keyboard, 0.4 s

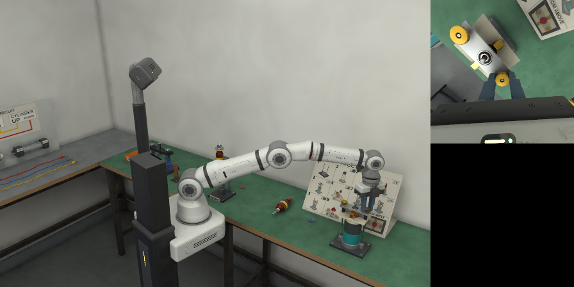R 613 884 1380, 0 100 0, 96 0 26, 24. Base. Camera 1899, -1 38 92, 100 3 0

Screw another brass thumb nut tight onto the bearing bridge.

> a1 e12 x24
